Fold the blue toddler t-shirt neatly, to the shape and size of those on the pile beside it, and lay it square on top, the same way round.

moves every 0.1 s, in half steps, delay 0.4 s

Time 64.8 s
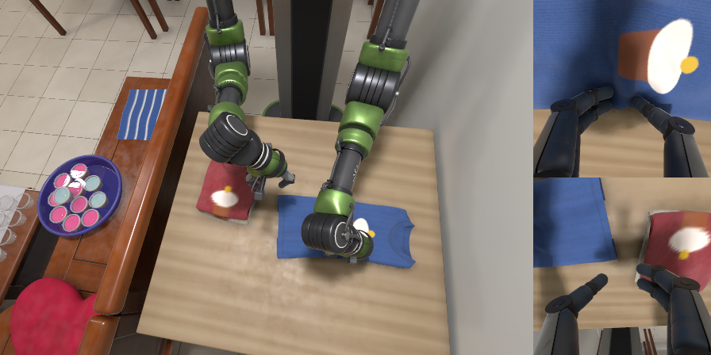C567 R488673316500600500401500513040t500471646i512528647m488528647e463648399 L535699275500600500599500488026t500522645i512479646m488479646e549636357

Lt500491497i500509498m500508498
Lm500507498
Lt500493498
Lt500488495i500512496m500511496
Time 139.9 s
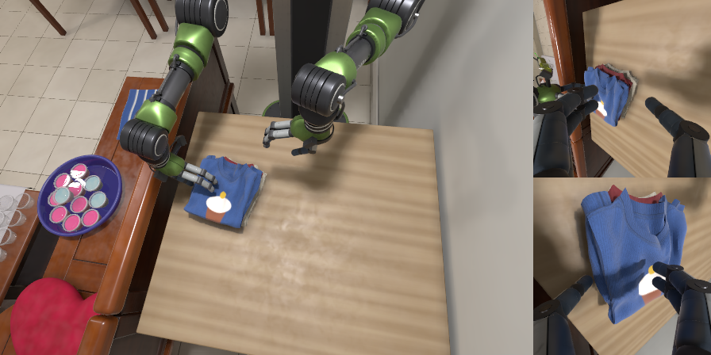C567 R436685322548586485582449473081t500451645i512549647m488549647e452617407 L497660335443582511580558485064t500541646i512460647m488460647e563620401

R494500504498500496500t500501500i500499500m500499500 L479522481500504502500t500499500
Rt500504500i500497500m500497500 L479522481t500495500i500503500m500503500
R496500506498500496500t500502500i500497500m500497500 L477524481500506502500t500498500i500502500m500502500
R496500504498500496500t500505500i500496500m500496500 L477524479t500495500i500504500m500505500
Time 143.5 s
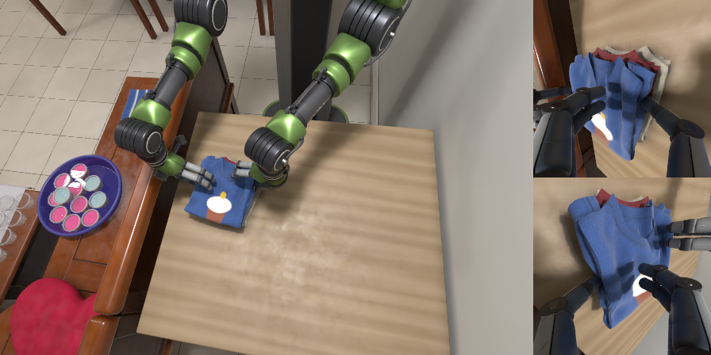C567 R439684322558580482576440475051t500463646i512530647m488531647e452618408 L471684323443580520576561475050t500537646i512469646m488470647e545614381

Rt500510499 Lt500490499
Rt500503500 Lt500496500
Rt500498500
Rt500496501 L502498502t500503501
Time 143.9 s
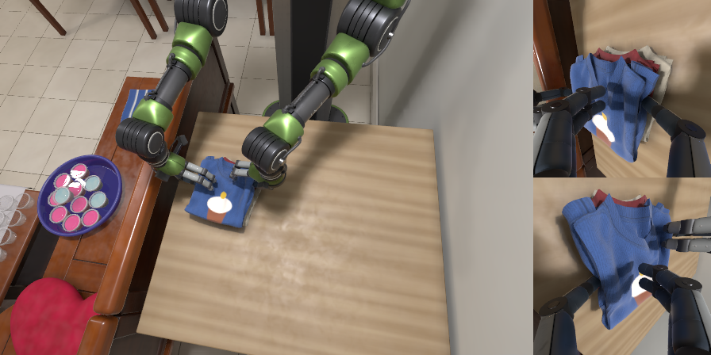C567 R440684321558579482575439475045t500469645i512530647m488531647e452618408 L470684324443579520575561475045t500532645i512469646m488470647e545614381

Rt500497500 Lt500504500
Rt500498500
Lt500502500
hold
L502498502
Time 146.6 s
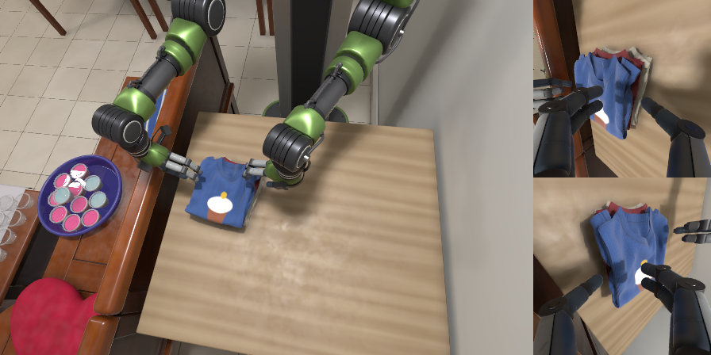C567 R431676326558579481575439475054t500463645i512535647m488535647e450618409 L481677321442579519576561477054t500536645i512465646m488465647e551616385

R501472520500500502500t500496500i500504500m500504500 L519476511500496500500t500504500i500496500m500496500
R503472522t500496500i500504500m500504500 L519476513t500504500i500496500m500496500
R503472524t500496500i500505500m500505500 L519476513500496500500t500505500i500495500m500495500
R503474526t500496500 L519474513
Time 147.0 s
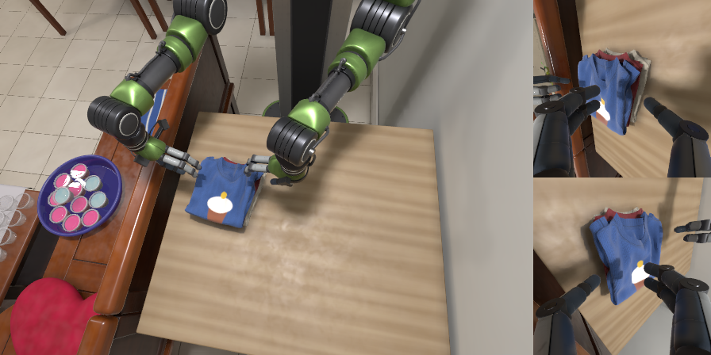C567 R431672328558579481575439474064t500459645i512540647m488540647e451618411 L484673322441579517576561479063t500541645i512460646m488460647e553617387

R503474526t500495500i500505500m500505500 L521476515500496498500t500505500i500495500m500495500
R503474528 L521476515
R505474528t500494500i500506500m500506500 L519476517500496500500t500506500i500494500m500494500
R505474530t500496500i500504500m500504500 L519476517500496500500t500503500i500496500m500496500
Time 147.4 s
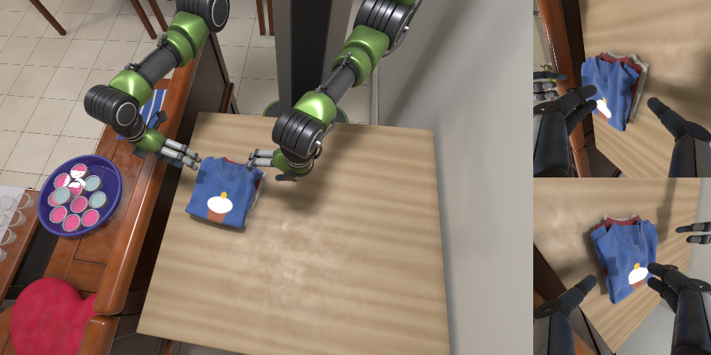C567 R431668331557580481575439474072t500455645i512544647m488544647e452619414 L486670324441579516576561480072t500546645i512456646m488456647e555618389

R505474530t500494500i500507500m500507500 L519478519t500506500i500493500m500493500
R506476532500502500500t500496500i500504500m500504500 L519478517500498500500t500503500i500496500m500496500
R505476530t500493500i500507500m500507500 L519478519500498500500t500507500i500493500m500493500
R505478530t500496500i500504500m500504500 L519478519500496500500t500504500i500496500m500496500
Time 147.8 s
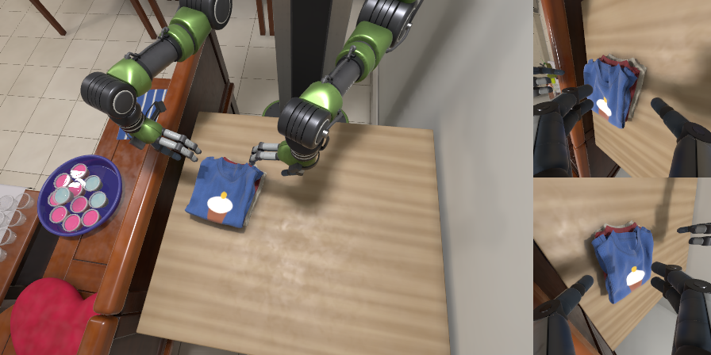C567 R432663336557580481575439474084t500448645i512550647m488550647e453620417 L490665327441579515577561482084t500551645i512450647m488450647e557619392

R505480530t500493500i500507500m500507500 L519480519t500507500i500493500m500493500
R505480530t500496500i500504500m500504500 L517480517500496500500t500504500i500496500m500496500
R505482528t500494500i500507500m500506500 L515482517t500507500i500493500m500493500
R507482528 L515482517500496500500t500504500i500496500m500496500
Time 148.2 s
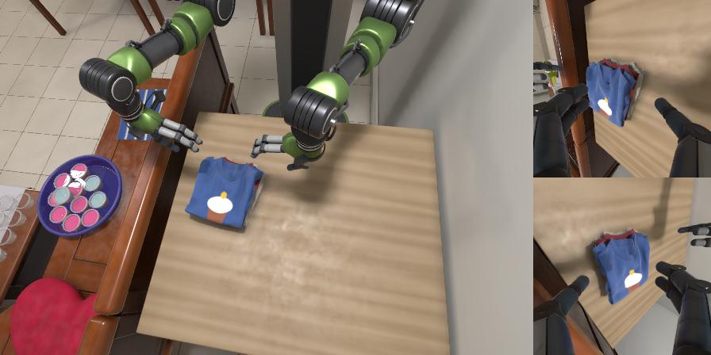C567 R432660341557580480575440474097t500442646i512557647m488557647e455620421 L493662329441580514578561483097t500558645i512443647m488443647e560620395

R507484526t500494500i500506500m500506500 L515484517t500506500i500494500m500494500
R505484526 L513486517500496500500t500504500
R505486524t500495500i500505500m500506500 L513488515t500505500i500494500m500495500
R505488524t500496500i500504500 L511488515t500504500m500496500
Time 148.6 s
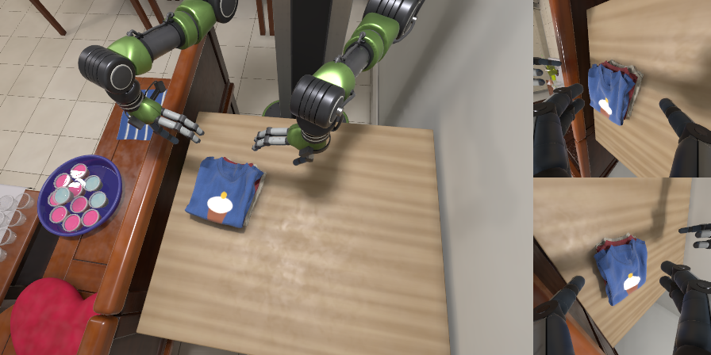C567 R433657345557580480575439474109t500436646i512563647m488562647e457621424 L495659332441580513578561484110t500564646i512437647m488437647e561620398

R505488520t500495500i500504500m500504500 L511488513500498500500t500505500i500496500m500495500
R505490518500500502500t500496500i500504500m500504500 L509490514t500504500i500497500m500496500
R505490516t500496500i500503500 L509490512500498498500t500504500i500497500m500497500
R505492516t500498500i500502500m500502500 L507492512500498498500t500502500i500498500
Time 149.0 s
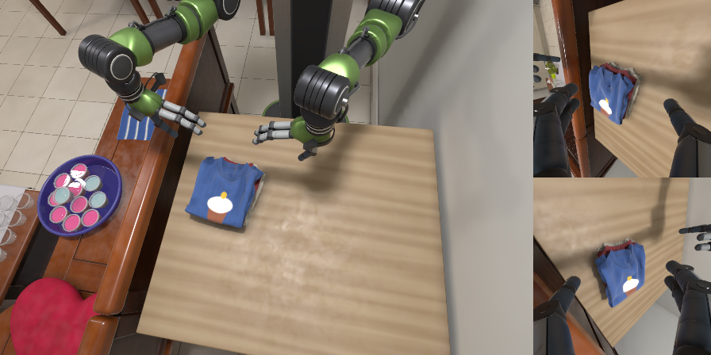C567 R434655349557580480575439474122t500430645i512569647m488569647e458621427 L497657334441580512578561486122t500570645i512430647m488431647e563620400

Lm500499500
R502496508
hold
hold
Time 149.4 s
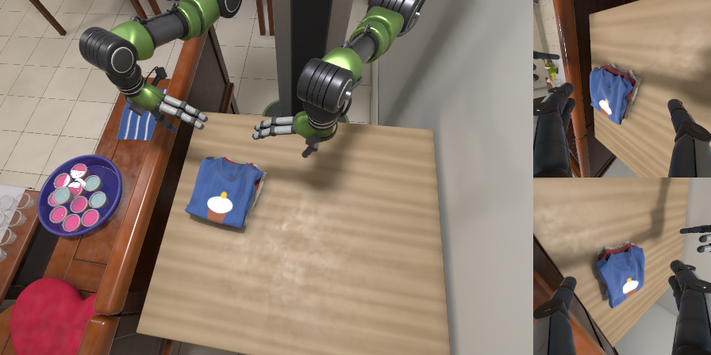C567 R434654351556580480576440474126t500425645i512574647m488574647e459621429 L498656336441580511579560487126t500575645i512426647m488426647e564621402

hold
hold
hold
hold
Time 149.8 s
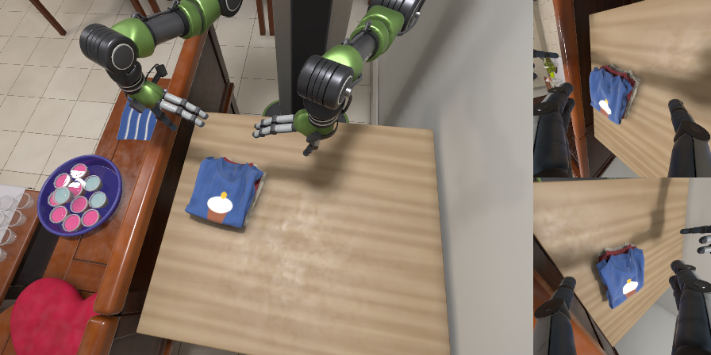C567 R434653352557580480576440473126t500425645i512574647m488574647e460621429 L498656336441580511579560487126t500575645i512426647m488426647e564621402

hold
hold
hold
hold
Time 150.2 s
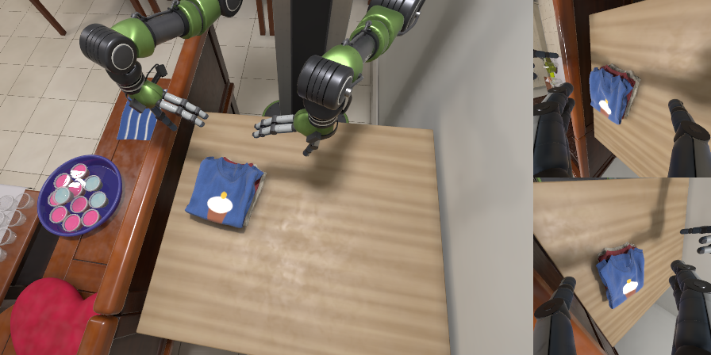C567 R434653352557580480576440474126t500425645i512574647m488574647e460621429 L498656336441580511579560487126t500575645i512426647m488426647e564621402

hold
hold
hold
hold
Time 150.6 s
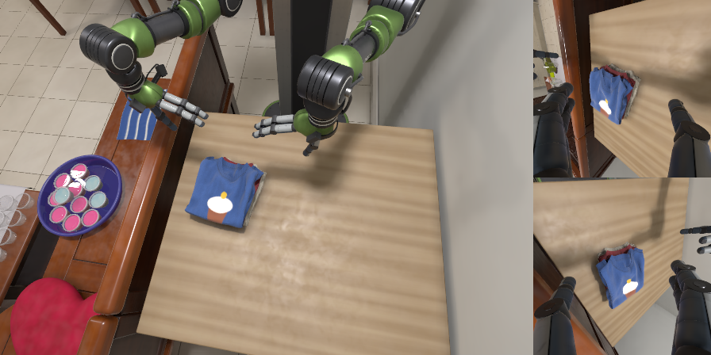C567 R434653352557580480576440474126t500425645i512574647m488574647e460621429 L498656336441580511579560487126t500575645i512426647m488426647e564621402

done
